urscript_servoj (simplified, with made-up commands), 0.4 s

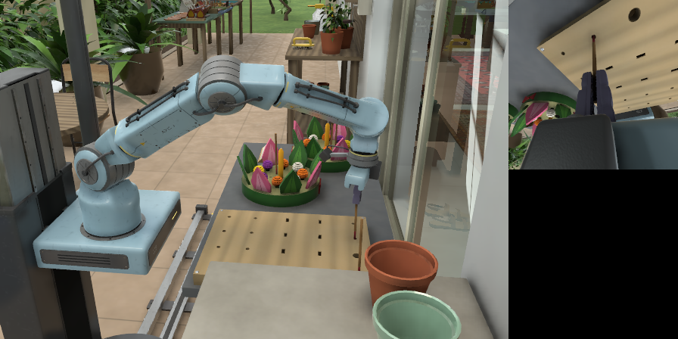R joints 20 52 38 69 -54 84 9, 682 -11 112, -4 1 -100, -26 -97 0, 4. Torso joints 485. Base. Camera 576 -1049 629, -12 91 -40, 99 13 -1
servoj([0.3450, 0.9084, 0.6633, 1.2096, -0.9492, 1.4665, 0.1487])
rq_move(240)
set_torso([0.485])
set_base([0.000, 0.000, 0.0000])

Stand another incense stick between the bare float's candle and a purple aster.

servoj([0.3353, 0.8759, 0.6559, 1.1671, -0.9456, 1.5421, 0.0947])
rq_move(251)
set_base([0.000, 0.000, 0.0001])
